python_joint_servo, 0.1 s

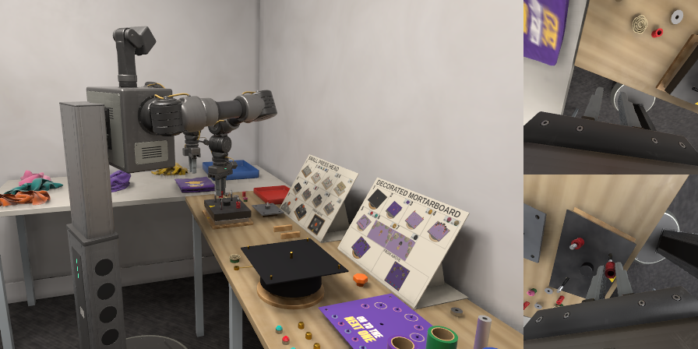R joints 95 5 -112 114 -68 -4 89, 404 -50 141, 0 0 -100, -95 -31 0, 18. L joints 101 41 -117 115 -69 0 -30, 468 292 167, 0 0 -100, -20 -98 0, 28. Torso joints 826. Base. Camera -511 -1412 611, 62 75 -23, 77 -64 1
right.servo_j([1.662, 0.079, -1.954, 1.986, -1.190, -0.065, 1.558])
right.gripper.move(0.018)
left.servo_j([1.764, 0.719, -2.037, 1.999, -1.200, -0.004, -0.524])
left.gripper.move(0.028)
torso.move(0.826)
base.move(0.000, 0.000, 0.000)

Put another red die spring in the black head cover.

right.servo_j([1.653, 0.079, -1.959, 1.975, -1.187, -0.071, 1.547])
right.gripper.move(0.008)
